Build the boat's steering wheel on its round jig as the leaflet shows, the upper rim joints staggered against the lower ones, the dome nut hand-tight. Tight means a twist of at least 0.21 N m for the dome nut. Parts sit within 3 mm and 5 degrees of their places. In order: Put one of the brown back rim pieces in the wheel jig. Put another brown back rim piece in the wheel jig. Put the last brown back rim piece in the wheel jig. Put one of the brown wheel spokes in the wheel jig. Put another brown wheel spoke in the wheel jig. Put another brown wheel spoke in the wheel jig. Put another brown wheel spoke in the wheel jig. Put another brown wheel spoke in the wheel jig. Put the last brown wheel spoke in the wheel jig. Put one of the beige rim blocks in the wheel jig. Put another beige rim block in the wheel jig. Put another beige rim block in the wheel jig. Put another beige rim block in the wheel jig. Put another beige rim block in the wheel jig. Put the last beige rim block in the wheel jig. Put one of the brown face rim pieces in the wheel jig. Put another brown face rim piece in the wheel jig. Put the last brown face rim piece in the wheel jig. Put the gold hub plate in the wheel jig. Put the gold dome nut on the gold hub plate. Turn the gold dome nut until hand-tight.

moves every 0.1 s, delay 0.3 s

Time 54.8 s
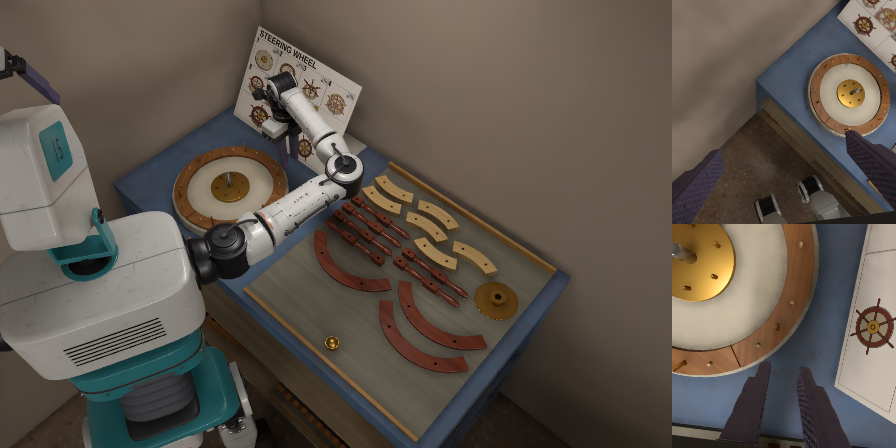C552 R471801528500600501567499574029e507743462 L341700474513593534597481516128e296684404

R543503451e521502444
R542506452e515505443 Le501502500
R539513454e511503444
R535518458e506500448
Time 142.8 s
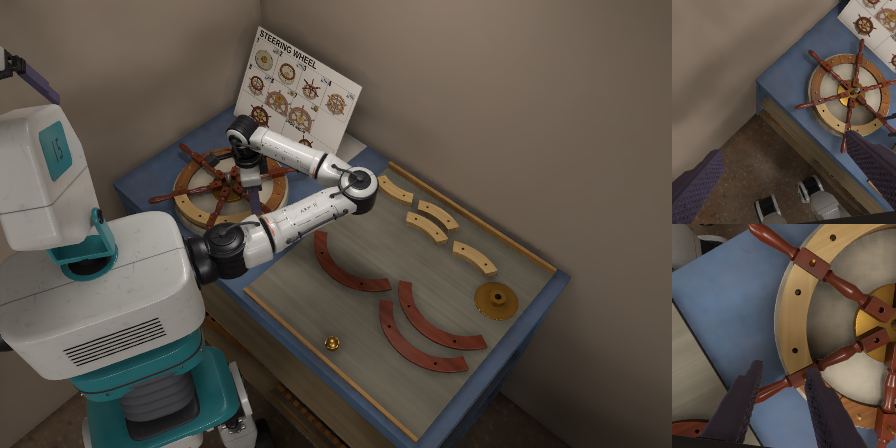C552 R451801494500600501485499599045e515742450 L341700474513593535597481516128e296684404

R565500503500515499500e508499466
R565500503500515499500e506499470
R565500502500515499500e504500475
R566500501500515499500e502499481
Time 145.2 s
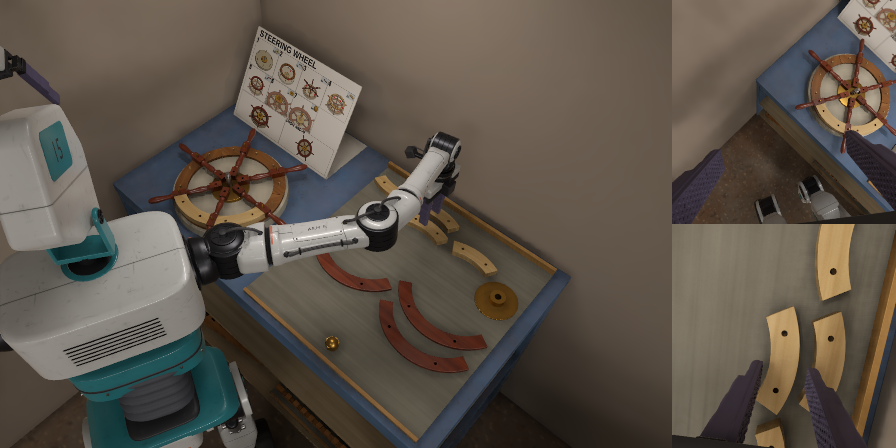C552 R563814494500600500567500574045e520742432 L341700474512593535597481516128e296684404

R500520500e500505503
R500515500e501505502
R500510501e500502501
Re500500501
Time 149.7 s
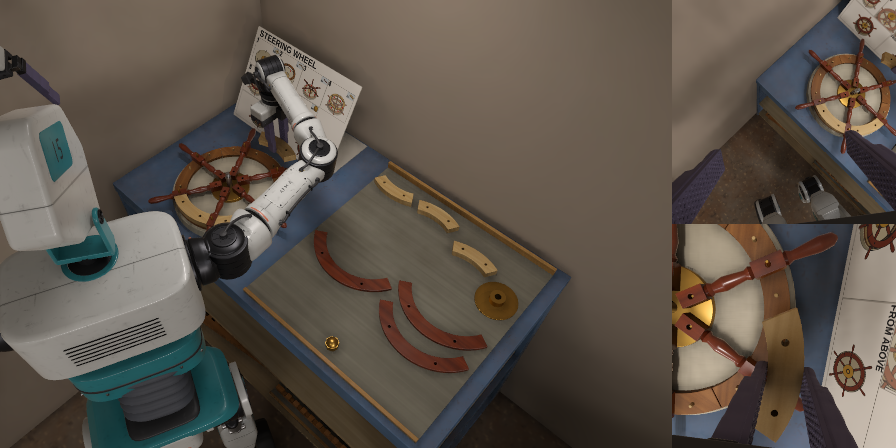C552 R453802550501600499568500574035e483744484 L341700474512593535597481516128e296684404

R497509501
R499504500
hold
R500500500
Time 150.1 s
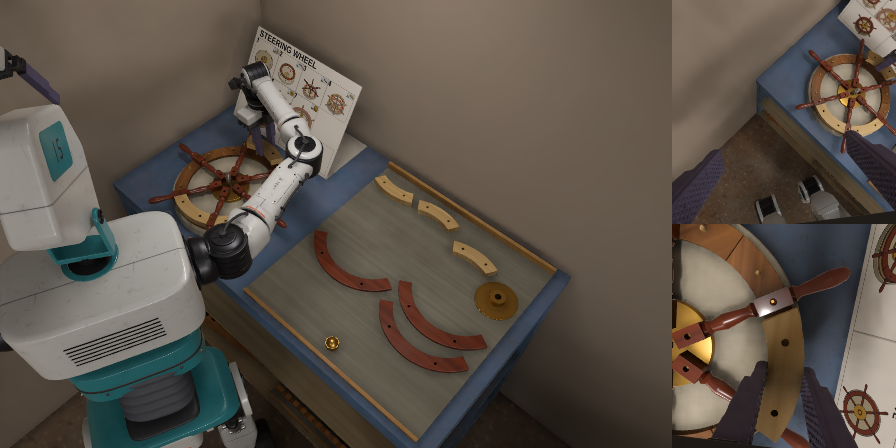C552 R446810553501600500568500574035e480747486 L341700474512593535597481516128e296684404

hold
hold
R500502500
R500504500
R501505500
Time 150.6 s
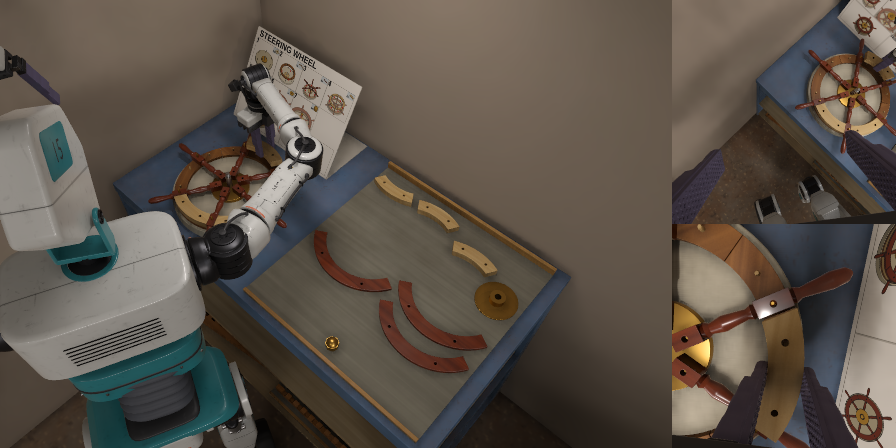C552 R446811553500600500568500574035e480747486 L341700474512593535597481516128e296684404

R500505500
R500505499
R499505499
R499505499
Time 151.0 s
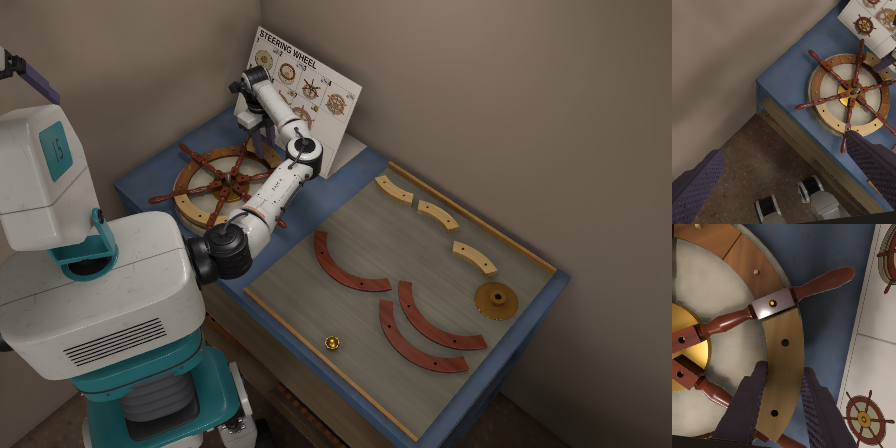C552 R446813553500600500568500574035e480748486 L341700474512593535597481516128e296684404

R499505499
R499505499
R500505499
R500505500
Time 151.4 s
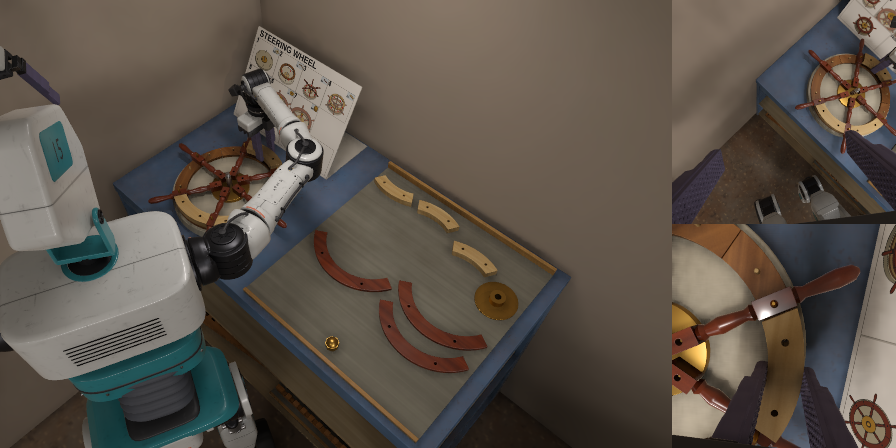C552 R446815553500600500568500574035e480749486 L341700474512593535597481516128e296684404

R500504500
hold
R500501500
hold
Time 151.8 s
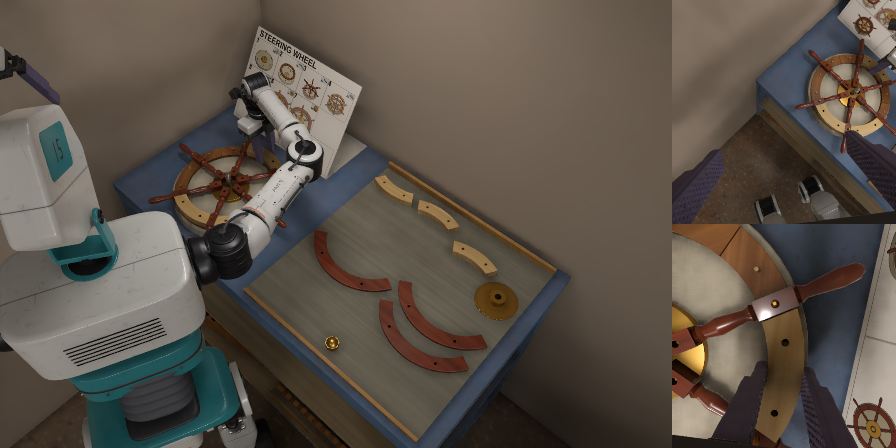C552 R446817552500600500568500574035e480750486 L341700474512593535597481516128e296684404

hold
R500500500500500500514
R500500500500500500511
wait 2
R500497500
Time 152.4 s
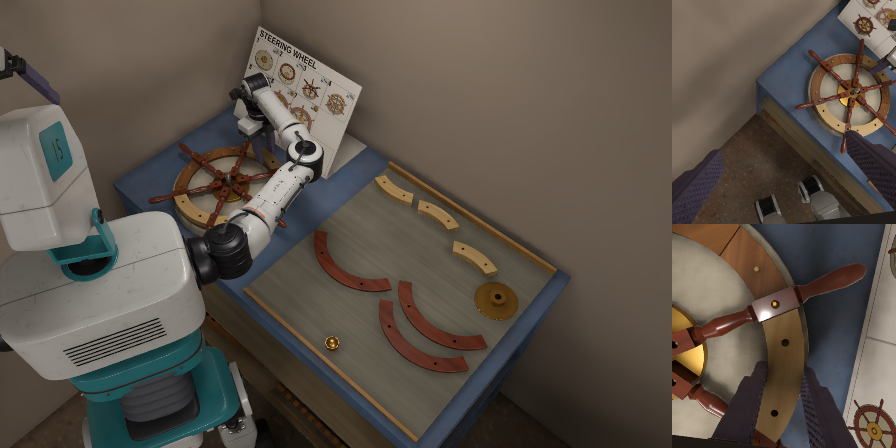C552 R446817553500600500567500574036e480750486 L341700474512593535597481516128e296684404

R500492500
R502482499
R506471498
R514467496
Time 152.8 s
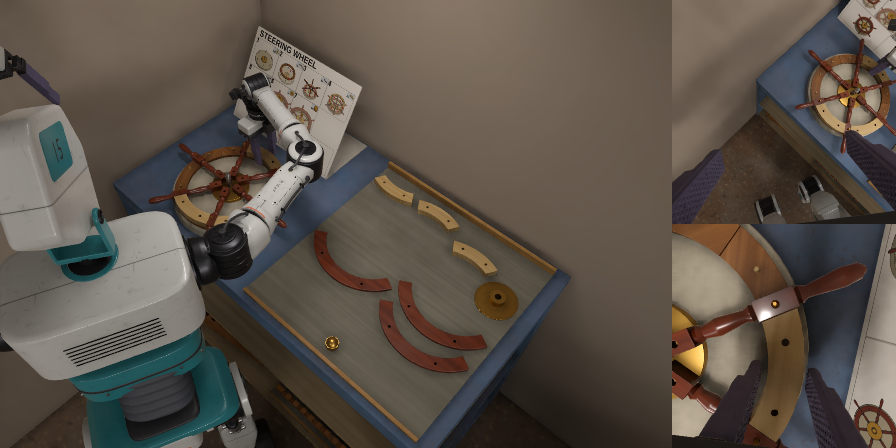C552 R446816552500600500567500574046e480749486 L341700474512593535597481516128e296684404

R524472493500500499500
R536481489
R547490485501500499500
R555497483501500499500
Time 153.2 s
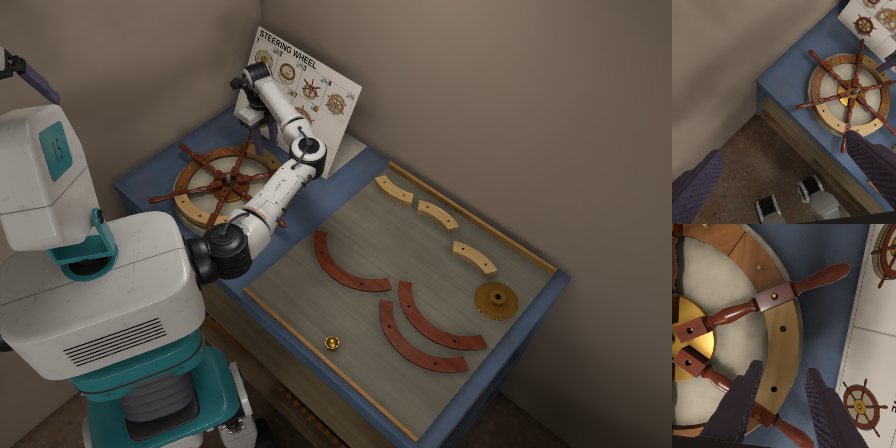C552 R450805551500600500568499574046e485745483 L341700474512593535597481516128e296684404

R561500481
R563501479501500499500
R563500478
R563499478501500498500
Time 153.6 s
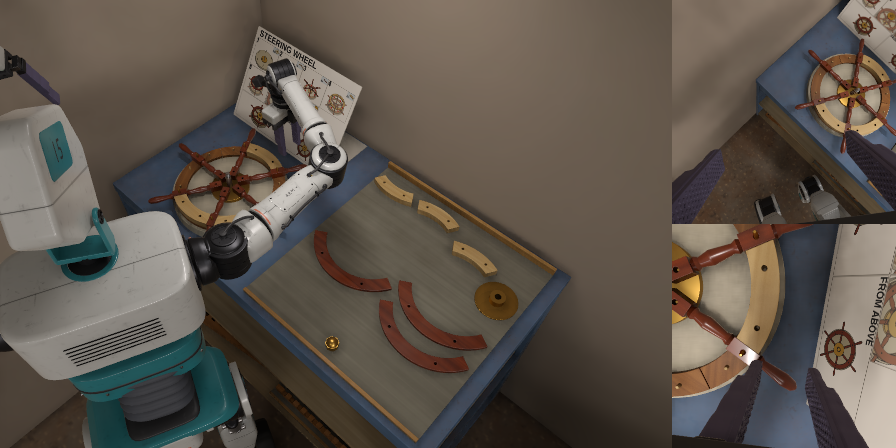C552 R472801545502600502567497574046e499744472 L341700474513593535597481516128e296684404

R563500478
R562501477501500499500
R562500476501500499500
R562499476501500498500
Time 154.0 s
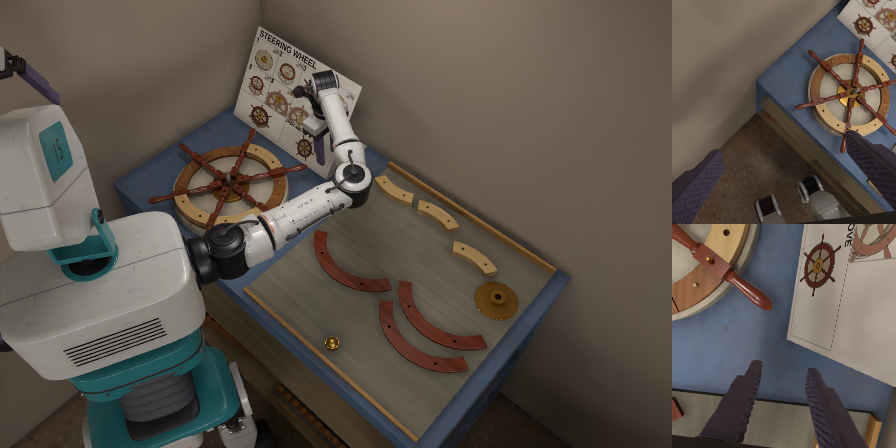C552 R500801535504600504567494574046e511743457 L341700474513593535597481516128e296684404

R562500476501500498500
R562501475501500498500
R562502475e506501483
R560506475501501498500e504503488
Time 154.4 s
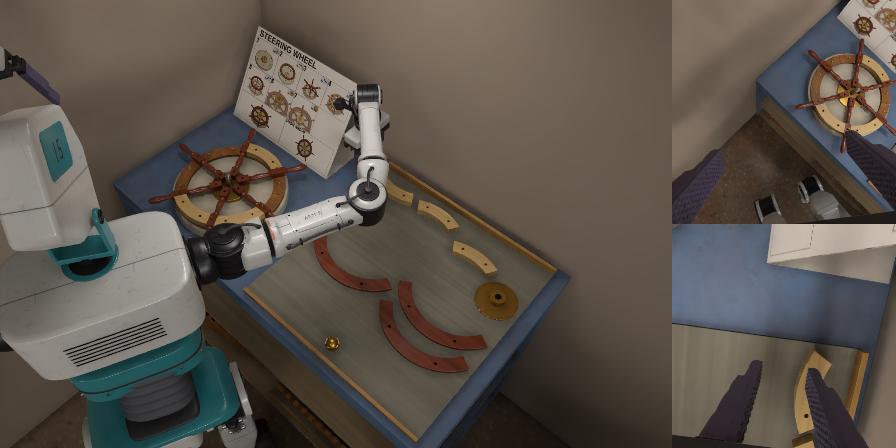C552 R527801524505600506567492574046e516741445 L341700474513593535597481516128e296684404

R558513475502501498500
R551519478
R542522482
R530519488501500499500
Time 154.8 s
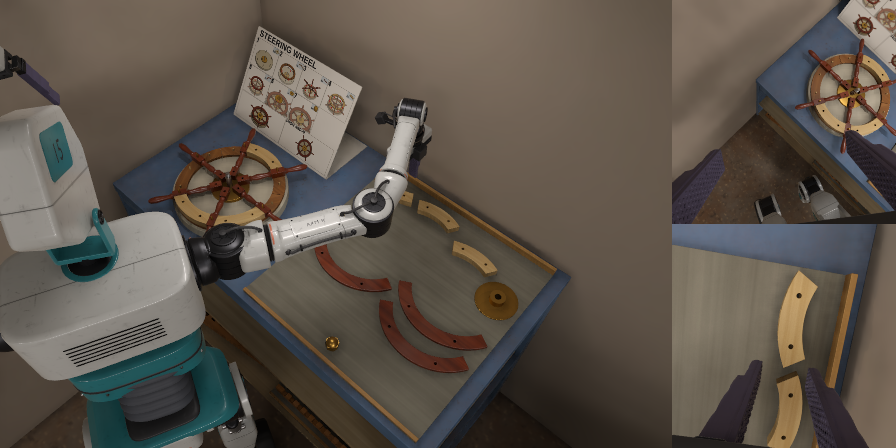C552 R554803513507599508567490573046e518742440 L341700474512593535597481516128e297684404

R519513492
R510507495
R504503499500500499500
hold
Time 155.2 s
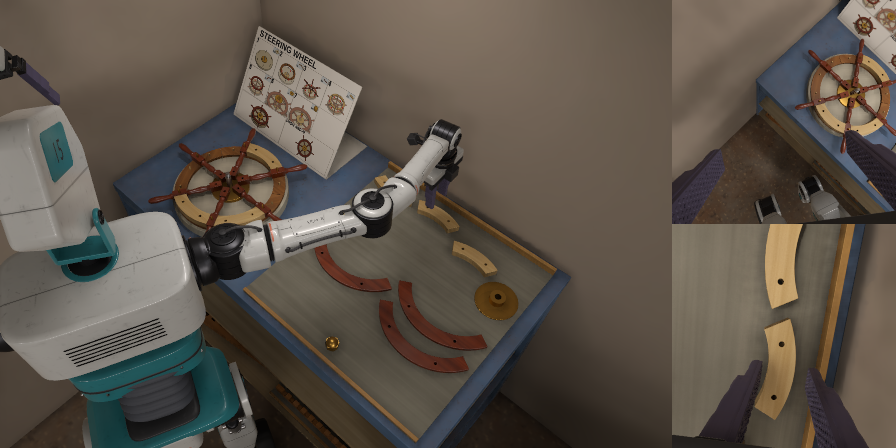C552 R570811506507599509567488573046e518742442 L341700474512593535597481516128e297684404

hold
hold
R500503499
R500507499
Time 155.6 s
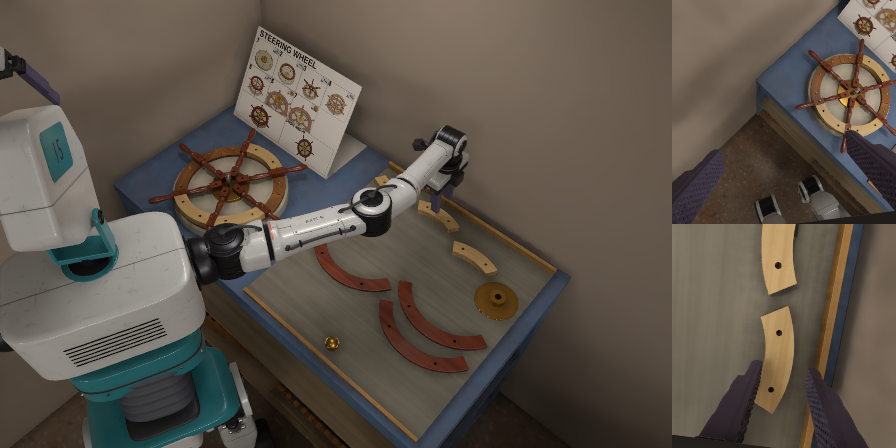C552 R572813505508599509567488573046e518743442 L341700474512593535597481516128e297684404

R500514500
R500519501
R500521501
R500521500
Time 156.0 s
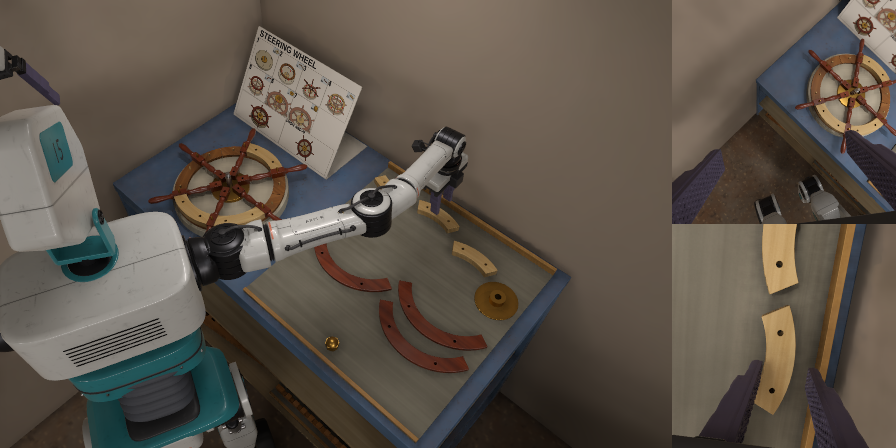C552 R572815505508599509567488573046e518743442 L341700474512593535597481516128e297684404

R500516500
R500509500
R500504500
hold
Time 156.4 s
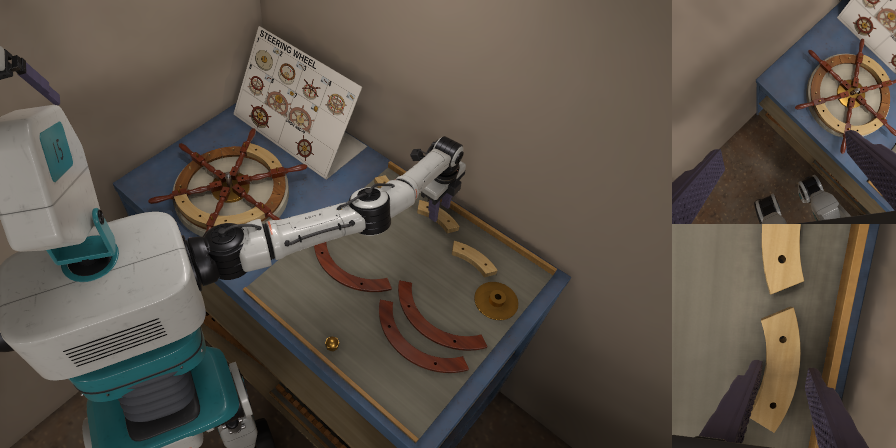C552 R572824505508599509567488573046e517744444 L341700474512593535597481516128e297684404

hold
R500500500500500500460
R500500500500500500460
R500500500500500500460
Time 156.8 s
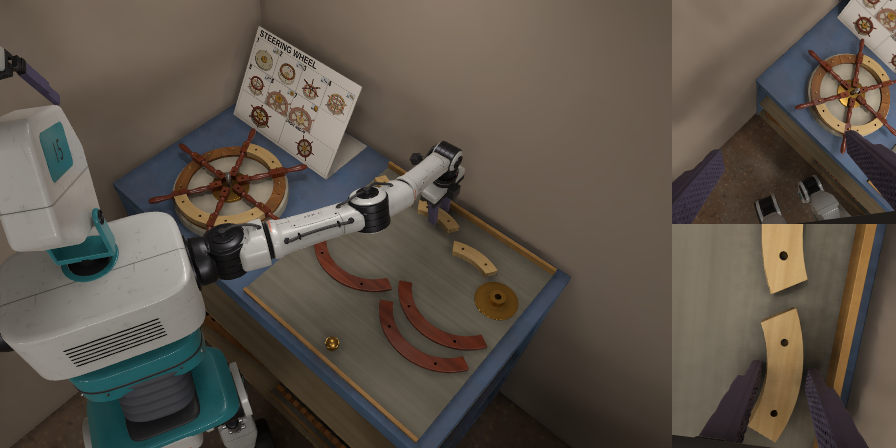C552 R572826505508599509567488573046e517744445 L341700474512593535597481516128e297684404

R500500500500500500463
hold
hold
hold
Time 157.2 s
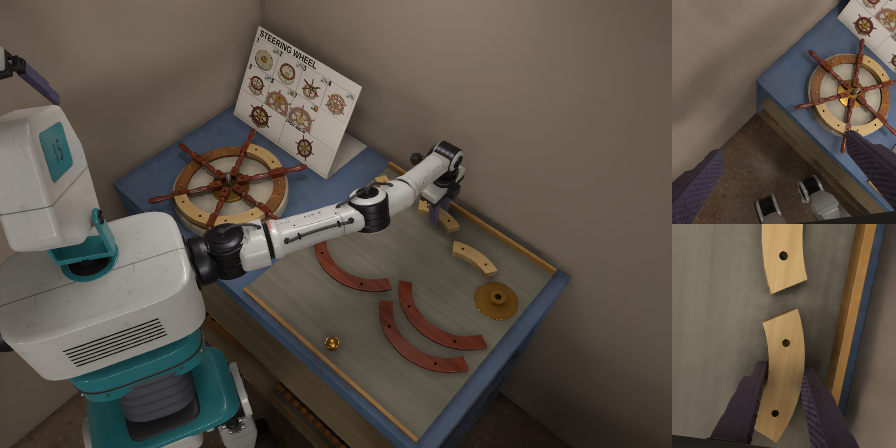C552 R572825505508599509567488573036e517744445 L341700474512593535597481516128e297684404

hold
R499495500
R499489500
R497479502500499500500
R492469503500498500500
R483462507500497500500
R475459512500496500500e504499489
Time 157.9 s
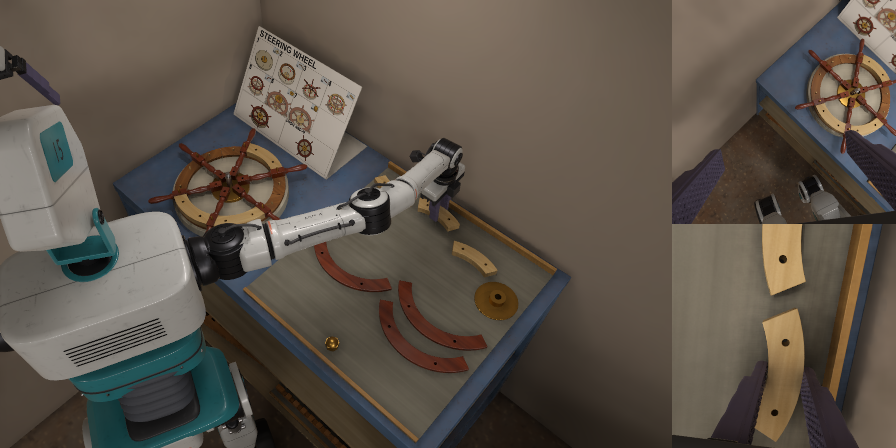C552 R571820506508599509567488573036e517743443 L341700474512593535597481516128e297684404

R465465517500493500500
R456474521500491500500
R447485523499490500500
R442493525499489501500
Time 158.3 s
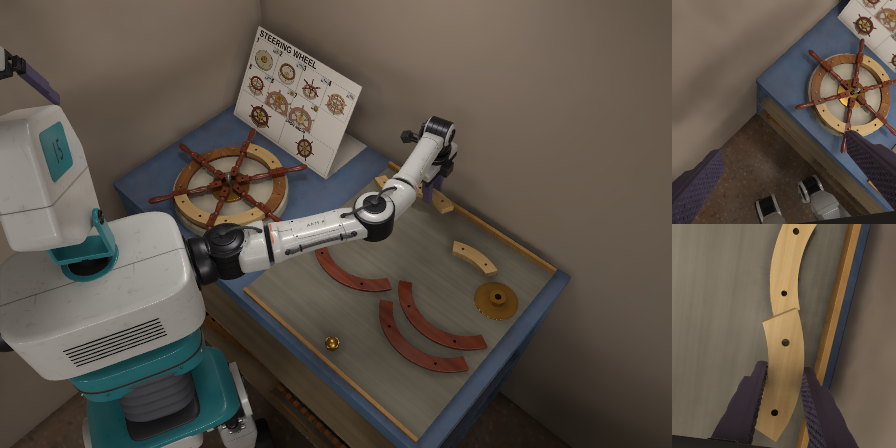C552 R561804511508599510561487578036e519742438 L341700474512593535597481516128e296684404

R441498525500489501500
R441500524500489501500
R441500524500488501500
R440500524500488501500
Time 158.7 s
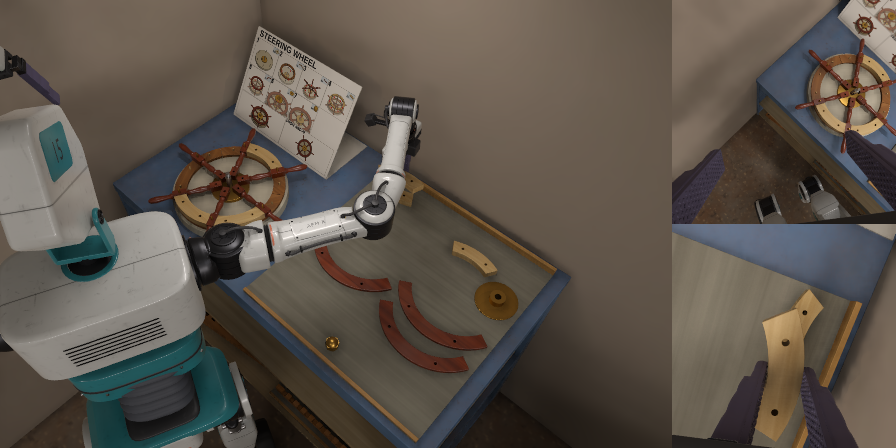C552 R537800521507599511548487587036e518741440 L341700474512593535597481516128e296684404

R440500523500489501500
R440500522500489501500
R440500521500489500500
R440500521500489500500
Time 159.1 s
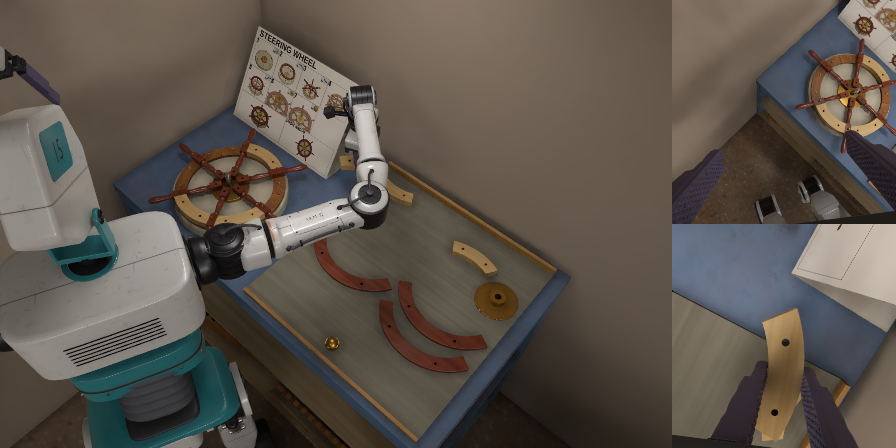C552 R511800531505599512532487594036e515742449 L341700474512593535597481516128e296684404

R440500520500489501500
R440500520500489501500e478499531 Le500500500
R440500519500489500500
R440499519501489500500
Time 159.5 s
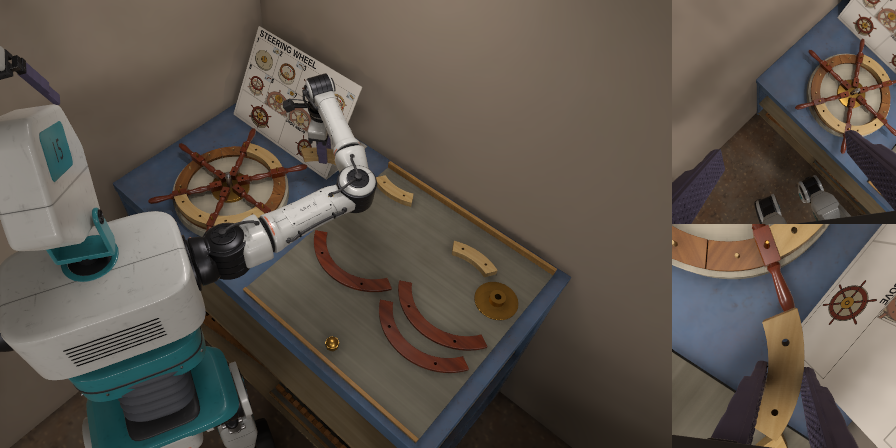C552 R484800541503599512516488598036e507744463 L341700474512593535597481516128e296684404

R440500518501489500500
R439500518500488501500
R439500518500488501500
R439500517501489500500
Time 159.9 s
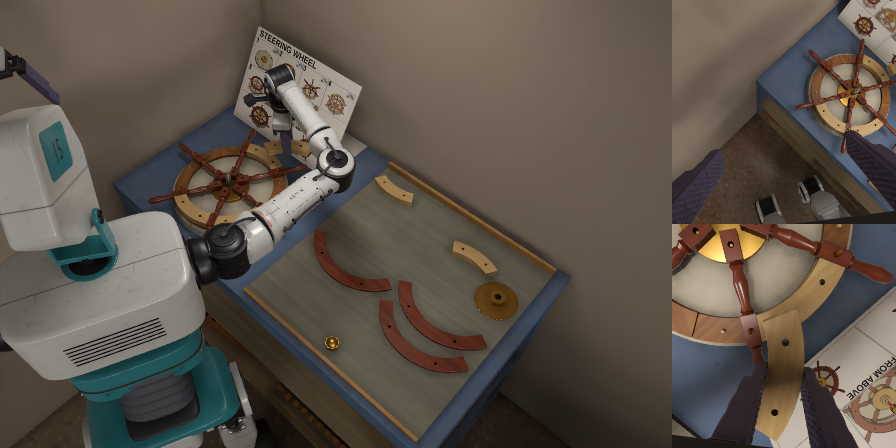C552 R458800549501599512500488599036e494744476 L341700474512593535597481516128e296684404

R441501515501489500500
R444503514501490500500
R452508512501491500500
R461514510501493500500
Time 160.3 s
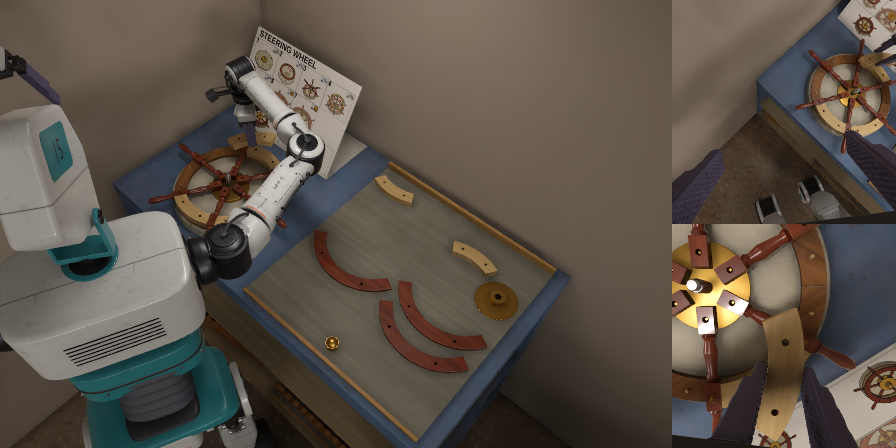C552 R431800556498599512482488598036e476744488 L341700474512593535597481516128e296684404

R473519507500495501500
R482520504500496501500
R491515502501498500500
R497509501
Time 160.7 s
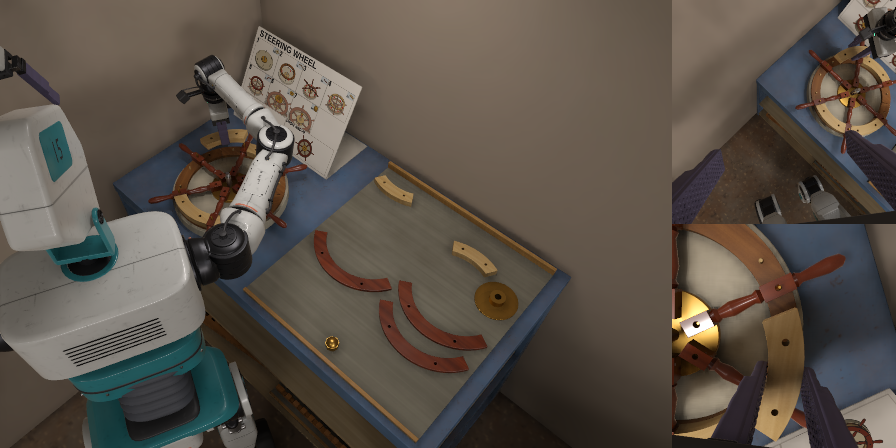C552 R413806561497599511472488595036e460746493 L341700474512593535597481516128e296684404

R500504500
hold
hold
hold
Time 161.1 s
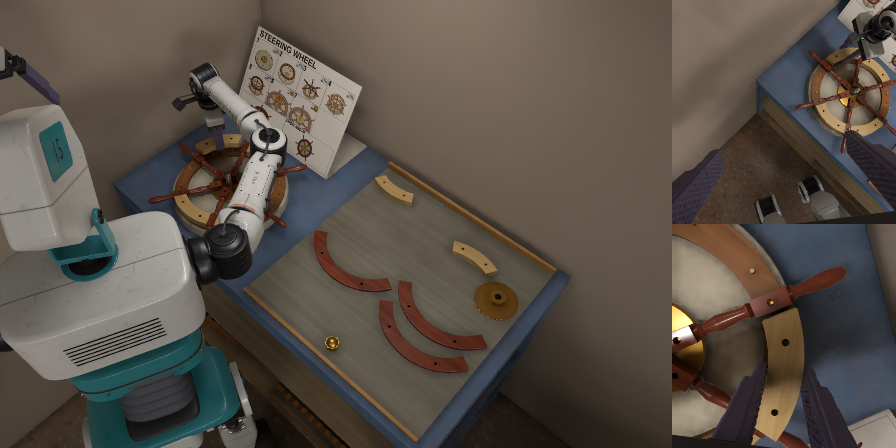C552 R411811561497599512470488595036e459748493 L341700474512593535597481516128e296684404

R500500500499500500500
R500501500496500499500
R500502500496500498500
R500504499
R500505499
